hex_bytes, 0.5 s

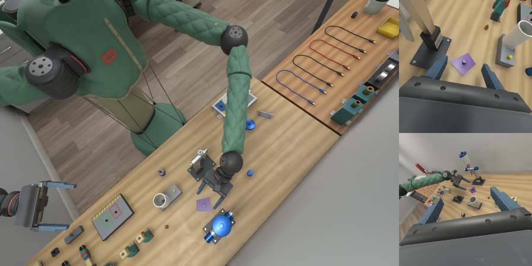R -477 561 20, 94 33 -5, -14 27 -95, 110. L -71 839 58, -50 64 -58, -76 0 65, 80. Base. Camera 911, -11 91 39, 99 12 0

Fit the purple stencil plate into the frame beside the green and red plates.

8017FB800800800800000816810899800800800464800800800
